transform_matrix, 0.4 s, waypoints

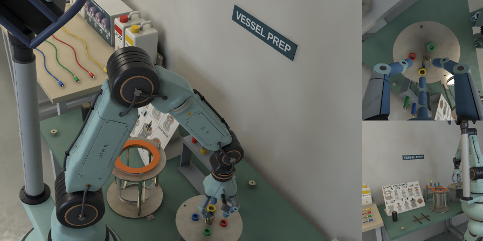R 356 -125 1019, 1 -2 -100, -52 85 -2, 48, tips 0 -32 146, 28 16 146, -28 16 146. Base. Camera -243 -689 2036, 47 61 -65, 83 -55 8
matrix: -0.852 -0.524 0.007 0.356 -0.524 0.852 -0.022 -0.125 0.006 -0.022 -1.000 1.019; gripper: 0.048; thumb: 0.000 -0.032 0.146; index: 0.028 0.016 0.146; middle: -0.028 0.016 0.146
base: 0.000 0.000 0.000

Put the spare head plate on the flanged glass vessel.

matrix: -0.852 -0.524 0.007 0.351 -0.524 0.852 -0.022 -0.111 0.006 -0.023 -1.000 1.020; thumb: 0.000 -0.032 0.147
